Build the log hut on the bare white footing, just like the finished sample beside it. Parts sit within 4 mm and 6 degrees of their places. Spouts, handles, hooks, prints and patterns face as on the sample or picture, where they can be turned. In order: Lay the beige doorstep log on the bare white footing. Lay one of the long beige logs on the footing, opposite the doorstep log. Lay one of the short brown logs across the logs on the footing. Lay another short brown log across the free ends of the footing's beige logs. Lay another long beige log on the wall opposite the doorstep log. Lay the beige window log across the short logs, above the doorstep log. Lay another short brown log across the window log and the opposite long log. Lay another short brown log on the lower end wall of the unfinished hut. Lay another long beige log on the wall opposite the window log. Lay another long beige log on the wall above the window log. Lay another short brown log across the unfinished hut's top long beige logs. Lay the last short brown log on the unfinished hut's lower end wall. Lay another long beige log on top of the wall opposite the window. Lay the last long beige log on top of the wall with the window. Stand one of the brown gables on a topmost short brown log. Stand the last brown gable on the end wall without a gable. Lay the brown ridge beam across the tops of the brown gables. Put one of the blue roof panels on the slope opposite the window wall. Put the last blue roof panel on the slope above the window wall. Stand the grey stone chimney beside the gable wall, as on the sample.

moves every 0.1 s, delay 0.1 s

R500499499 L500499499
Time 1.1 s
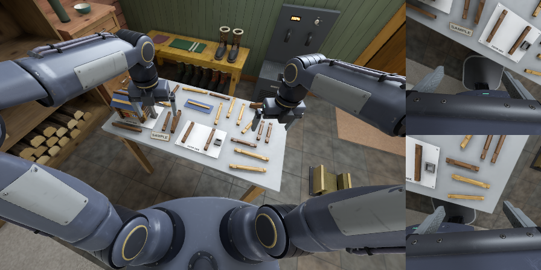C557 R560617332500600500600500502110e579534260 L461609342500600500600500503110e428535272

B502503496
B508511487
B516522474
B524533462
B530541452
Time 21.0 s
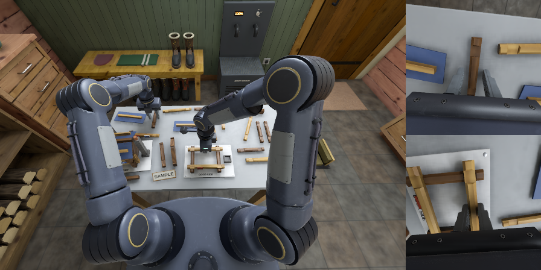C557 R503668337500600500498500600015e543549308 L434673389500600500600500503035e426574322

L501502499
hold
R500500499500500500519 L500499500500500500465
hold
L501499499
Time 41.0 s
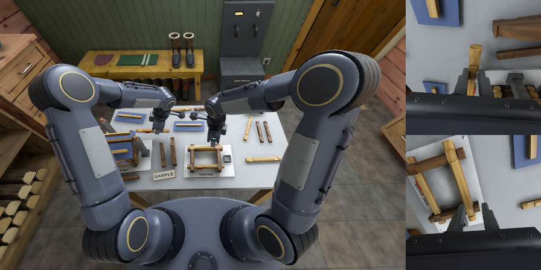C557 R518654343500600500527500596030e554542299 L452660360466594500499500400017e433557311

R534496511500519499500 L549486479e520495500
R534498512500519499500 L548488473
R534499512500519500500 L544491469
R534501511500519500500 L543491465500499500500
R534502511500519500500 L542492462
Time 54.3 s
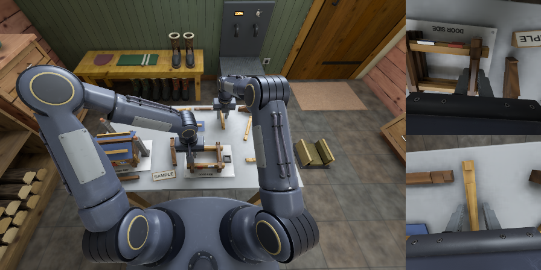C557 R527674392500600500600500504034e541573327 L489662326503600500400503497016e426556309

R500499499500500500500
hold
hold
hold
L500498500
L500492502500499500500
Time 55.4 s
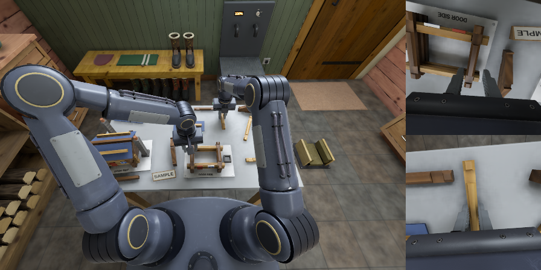C557 R527673392500600500600500504015e542572327 L486653336503600500403503477035e424554305

R496478490500492500500 L490495532500480501500
R493475483500487500500 L490498531500480500500
R492477479500483500500 L489499531500480500500
R491483477500482500500 L489500531500481500500
R490487476500482500500 L490502532500480501500
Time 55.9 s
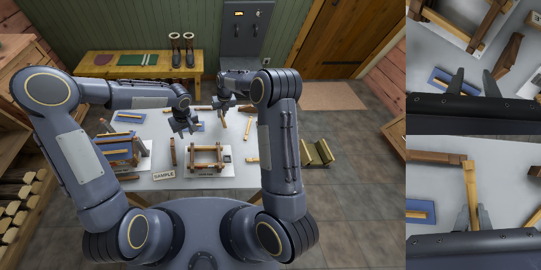C557 R524663384500600500597500525015e543561320 L481652351502600500415502447035e425557309

R490488476500482500500 L490503532501480501500
R490490477500481500500 L490503531501481501500
R490491477500481500500 L490503531500480500500
R491493477499482500500 L490504530500481500500
R490493477499482500500 L490505531500481500500
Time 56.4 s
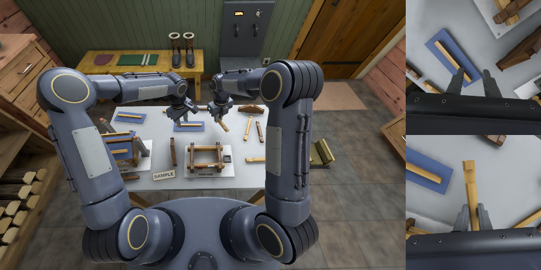C557 R518657372500600500582500557015e545553313 L475654369501600500441501419035e428563315

R490494477500481500500 L490506531500480501500
R490495477500482500500 L490506530500481501500
R491495476500482500500 L490507531501480500500
R491496477500482500500 L490508532501480500500
R491496477500481500500 L490508531500481500500
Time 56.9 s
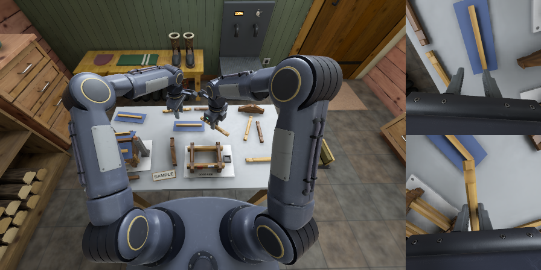C557 R513655360500600500558500581015e547548307 L469658386500600500474501403035e433572323

R490497476500481500500 L490509531500481500500
R490497476500482500500 L490510530500481500500
R490499476500482500500 L491511527500482501500
R491499478500482500500 L494509519501488501500
R490500477500481500500 L496508512501492500500
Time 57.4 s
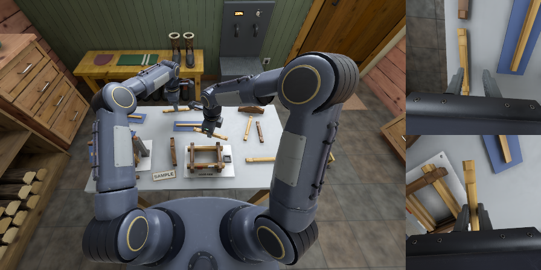C557 R508654348500600500527500596015e549545302 L464664402500600499508499400035e440586330

R490501477500482500500 L498504505
R492502480500485500500 L499501501500499500500
R494502486500489500500
R496503490499493500500
R498503495499497500500
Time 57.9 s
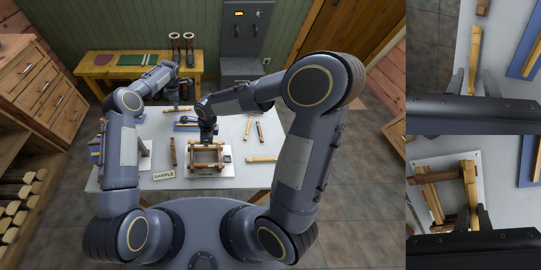C557 R504655338500600500500500600015e548544301 L463665404500600500513500401035e441588331

R500501498500499500500
hold
hold
R500503499 L501506499
R500507499500499500500 L501513500
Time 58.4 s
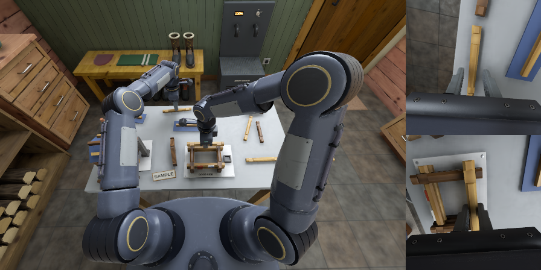C557 R503656338500600500498500600015e548544302 L463665404500600500513500401035e441589331

R500509499 L500516499
R500508499 L500515499
R500506499 L500511499
R501503499 L500506499
R501501499 L500503499
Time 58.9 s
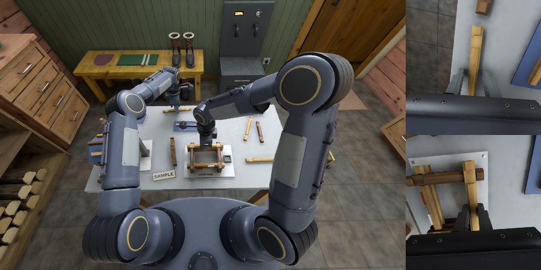C557 R503660337500600500497500600015e547545303 L463673404500600500513500401035e442592332

hold
L500499499
R500500500500500500519 L501499498500500500465
hold
R500500499 L500499499
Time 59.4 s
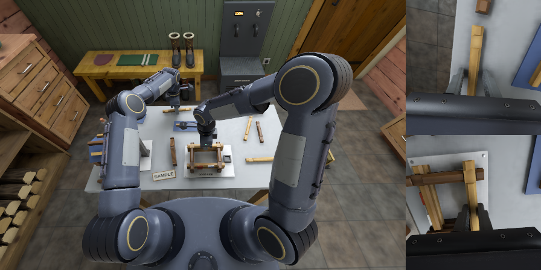C557 R503660338500600500497500600025e547546304 L464674404500600500513500401035e442592333

hold
hold
hold
R501498499 L501498499
R502492500500499500500 L502492496
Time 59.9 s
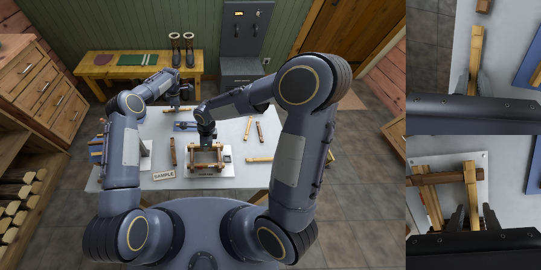C557 R504660337500600500497500600034e547545304 L464674404500600500513500401016e442592332

R505486501500497500500 L504485491e493488495
R514483504500492499500 L510478478
R522483507500487497500 L515475465500501500500
R529486510501484496500 L520474456500502500500
R530492510501482496500 L522479452500502500500
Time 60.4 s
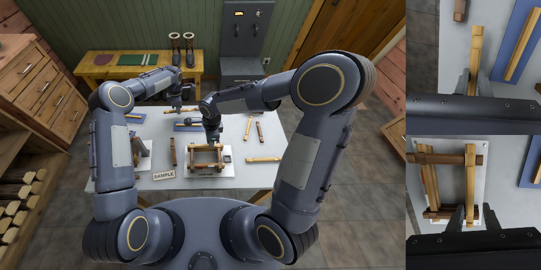C557 R514652341504600500476501597034e554543300 L471662388500600500511500401016e436576326

R531496511501481496500 L523482449
R530498511502482496500 L522484450499502500500
R530500511502482496500 L523486450
R531501512503482496500 L524487448499502499500
R531502512503482496500 L524489448
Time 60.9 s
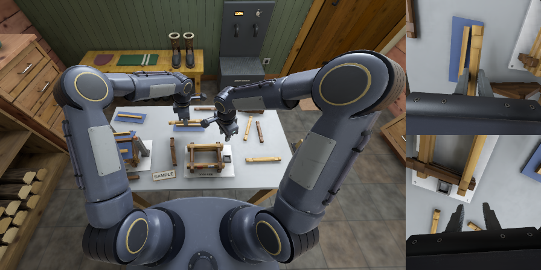C557 R530652348510599506445500583034e562543299 L483654361500600500508500400016e436558313

R530502511503482496500 L523490448500502500500
R530503512503482496500 L523492447
R529504511503482497500 L523493449499502500500
R529505512503482497500 L524495448499502500500
R529505512504482497500 L523497449e510489488
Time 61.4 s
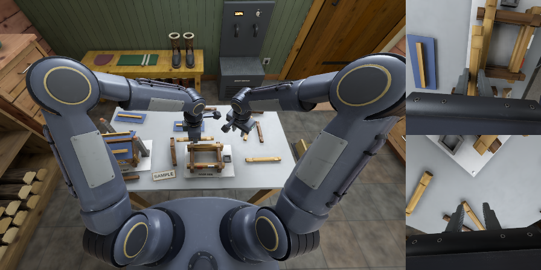C557 R545654354512598514422501562034e570544298 L495651336500600500505500400016e440547303

R528505511504482498500 L521502451500501500500e511492492
R529506512504482498500 L520506454500502500500
R529507512504482498500 L514509468
R528507512504482498500 L508511482
R528508512505482499500 L503507493
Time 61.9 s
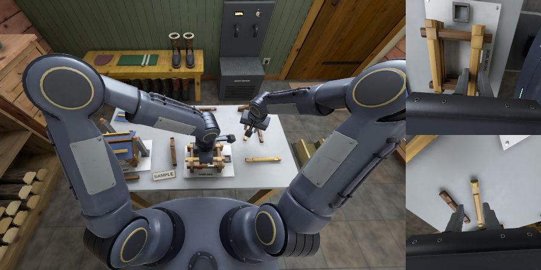C557 R560658361509596525406500533034e578546296 L503655317500600500503500400016e447545301

R528508512505482499500 L500502498
R526509511504483499500
R523509509504485499500
R517509507503488500500
R510507504502493500500
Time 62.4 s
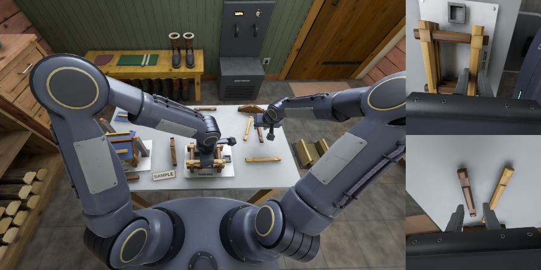C557 R574664367501594534400500503034e588551296 L504656316500600500503500400016e447545301

R504503501501497500500
hold
R500499499
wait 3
R498499499 L499500499
hold
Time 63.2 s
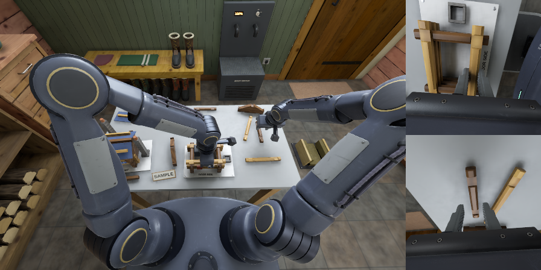C557 R575665367500594534400500502034e590552296 L504656316500600500503500400016e447545301

hold
hold
R499505500 L499503499499501499500
R499512500 L499507499
R499515500 L499509500499500500500
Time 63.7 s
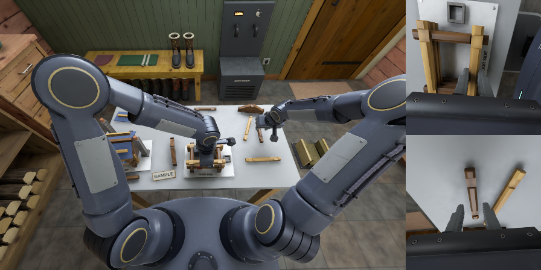C557 R574668368500594534400500502034e589553298 L503658316500600499502499400016e447546302

R499515499 L500508499
R500511499 L500506499
R499507499 L499503499
R499502499 L499501499
hold
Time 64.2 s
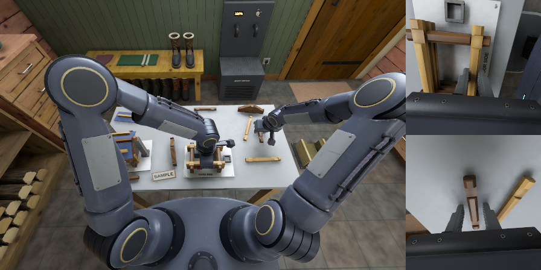C557 R574673367500594534400500502034e588555302 L503660316500600499502499400016e448547304

hold
R500499499500499500465 L500500499500500500519
hold
hold
hold
hold
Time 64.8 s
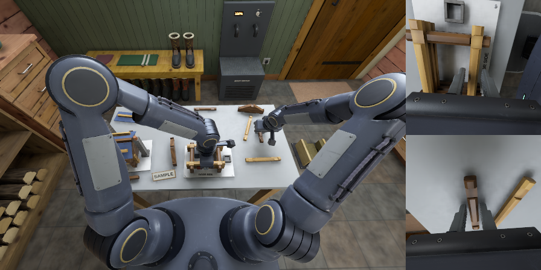C557 R574673367500594534400500501016e589556302 L504660316500600499502499400035e449547304

hold
R499498499 L499498500
R497493498 L499492500
R492486495 L499486502
R482478487 L499482513
R471474479 L499482526501500500500
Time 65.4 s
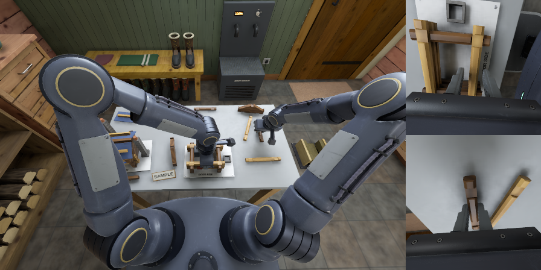C557 R572669366500594534400500501015e587551298 L503656318500600499502499400035e446546302

R464475474 L499488539502500500500
R459477471 L500493550503500500500
R457480470500499500500 L500498555503500500500
R457483469 L500501553503501500500
R457484469 L500503553503501500500
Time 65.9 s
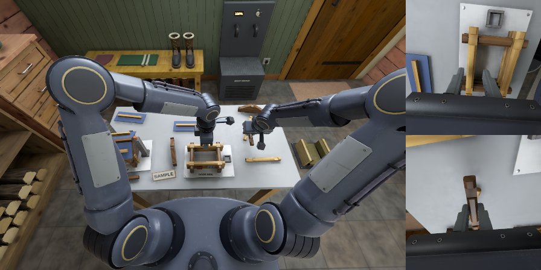C557 R550656350500594535400500500015e577541287 L504652345500600502502502400035e446552309

R456485468500499500500 L499505555503500500500
R456489469 L500506553503500500500
R455491468e481493495 L500507554503500500500
R457495470499499500500 L500508553503500500500
R461499472 L500509552503500500500
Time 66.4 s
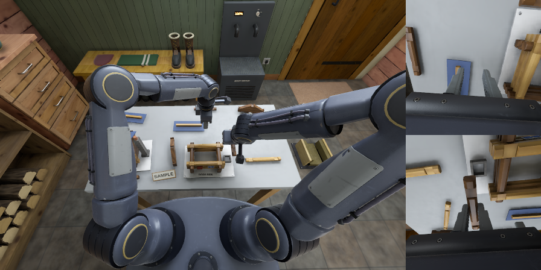C557 R526650333500594535400501499015e568536283 L503656375500600506502506400035e452566321

R472505479 L500510553503500500500
R484508488 L500511553503500500500
R494506495 L501512551503500499500
L502513546503500499500
L501511531503500500500
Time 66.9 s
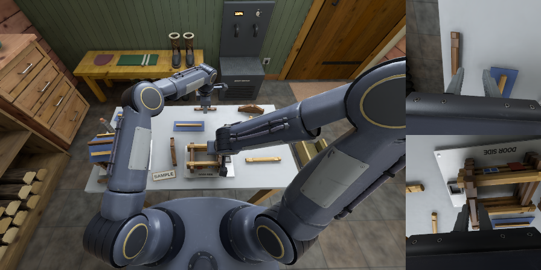C557 R518653327500594534400500498015e562536286 L503662402500599510502510401035e463588331

L501508517
R499499499 L500504508
hold
hold
hold
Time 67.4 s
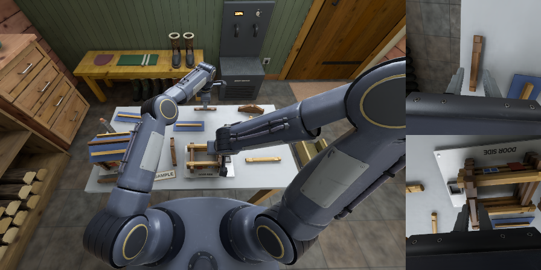C557 R518653327500594534400500498015e562536286 L503665407500599512502512401035e467595332

hold
hold
L501499499
hold
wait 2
R500504499501500500500 L500506499
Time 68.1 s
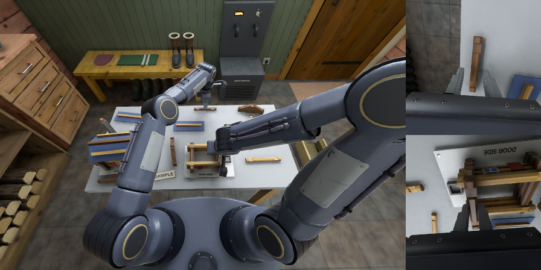C557 R518653328500594534400500498015e562536286 L504665407500599512502512401035e467595332

R500507499 L499513499
R500508499501500500500 L499516499
R499508499 L499514499
R499506499 L500511499
R500503499 L499507499
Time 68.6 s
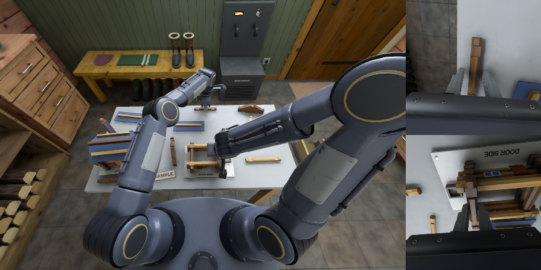C557 R518657327500594535400500498015e559537289 L504673407500599512502512401035e467598332

L500502499
hold
R500500499500500500519 L500499499500500500465
hold
hold
hold
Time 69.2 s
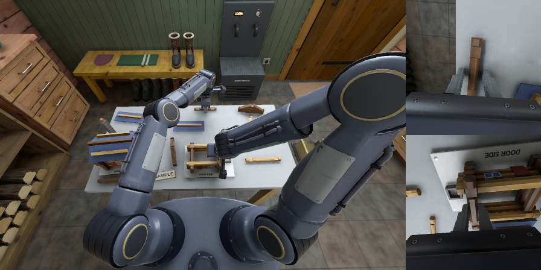C557 R518657327499594535400500498015e559537289 L504673407500599512502512401029e467599333

hold
hold
R500498499 L499498498
R500493500 L499493496500499500500
R502487502 L498486493500496500500
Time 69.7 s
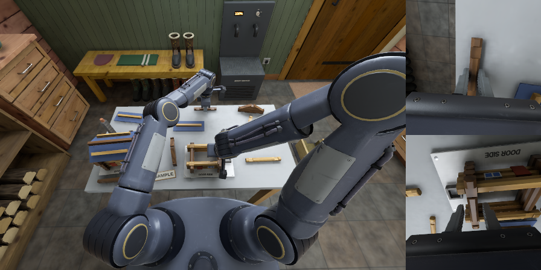C557 R518656327499594535400500498034e560537288 L504672407500599512502512401016e467597332

R510483510498502500500 L497480483500491500500
R519484520495505500500 L495478474500486500500e480463493
R528490529493507500500 L493479468499483500500
R532498534492508500500 L493483466499482500500
R534505536492508500500 L493485466499482500500
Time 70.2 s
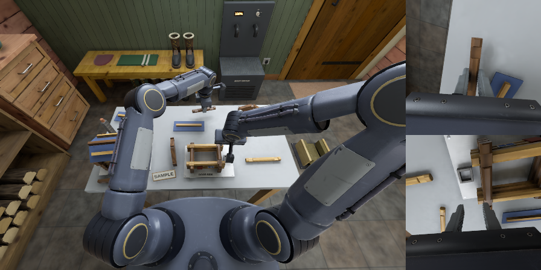C557 R531651342503597524400500509034e570538287 L501661392496599511531512406016e458579328

R535509536492509501500 L493486466499481499500
R534511535493509501500 L493487466498481499500
R534512537493508501500 L493488465498481500500
R533514536492508501500 L493489465499481500500
R532516534492508502500 L493490466499481500500
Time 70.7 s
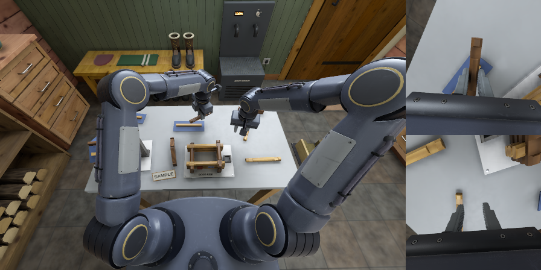C557 R548657360503599510403500523034e576548301 L497656376494600508559510420016e453563319

R530517532493508502500 L493490466499481500500
R526516528495507502500 L493491467499482499500
R518513520497505501500 L493492466499482499500
R511509511498503500500 L493493466499481499500
R504504505 L493493465499481500500
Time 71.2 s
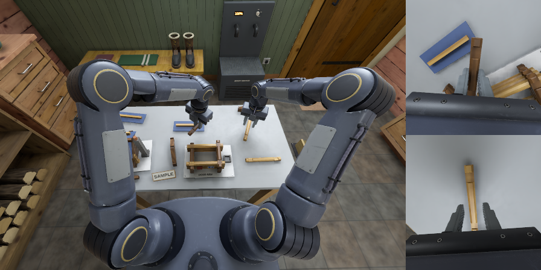C557 R560665373500600500406500534034e580560312 L494651356493600504585508448016e450551308

R501501501 L493494466499482500500
L493495465500481499500
R499499499 L493495466500481499500
L493497466499482499500
L494499467499482499500
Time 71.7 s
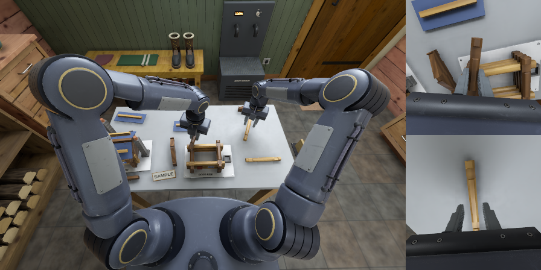C557 R560666373500600500406500534034e580561313 L490649338494600501598506480016e448543297

L494501468500482500500
L494504471500484500500
L495508478499488500500
L498509487500493499500
L499505494e498502503
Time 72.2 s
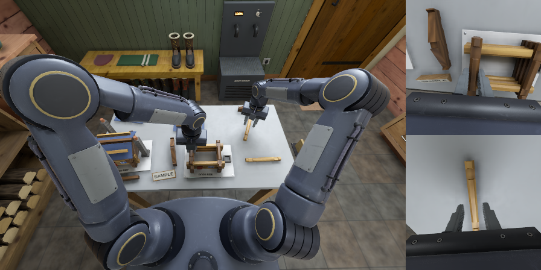C557 R560666373500600500406500534034e580561313 L488652327494600500600506502016e448539292

Le497502503
hold
L500500500500500500500
hold
L499499500500500499500
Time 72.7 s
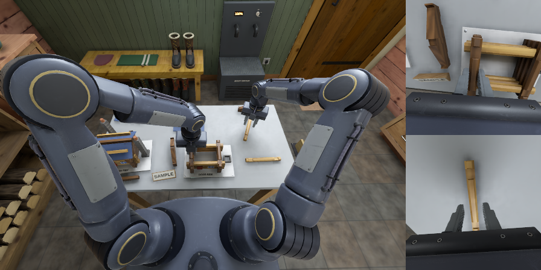C557 R560666373500600500406500534034e580561313 L488653327494600500600506502016e447540292

L499499499500500497500
L500500499500500495500
L500501500501500493500
L500501500501500494500
R500500499 L500501499500500496500
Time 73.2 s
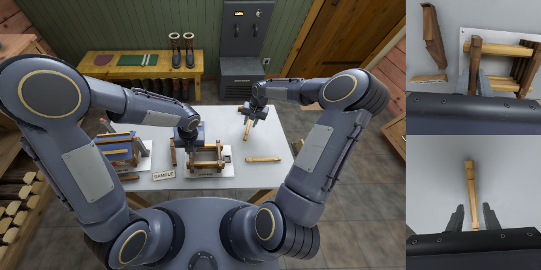C557 R560666373500600500406500534034e580561313 L488653327503600501600497502016e443540292

R500506499 L500504499
R500512499 L499506499
R500515499 L499507499
R499515499 L500507499
R499511499 L500505499
